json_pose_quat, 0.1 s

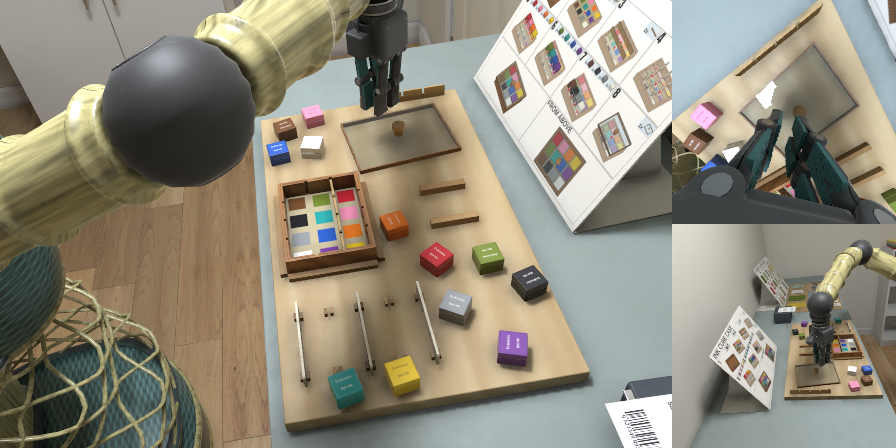R 771 -55 108, -1 0 -100, 46 -89 0, 16. Camera 499 -866 691, 15 69 -71, 95 -30 -10
{"arm": {"position": [0.771, -0.055, 0.108], "rotation": [0.002, -0.971, -0.239, 0.003], "gripper": 0.016}}

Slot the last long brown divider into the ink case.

{"arm": {"position": [0.805, -0.012, 0.102], "rotation": [-0.001, -0.993, -0.115, 0.001]}}
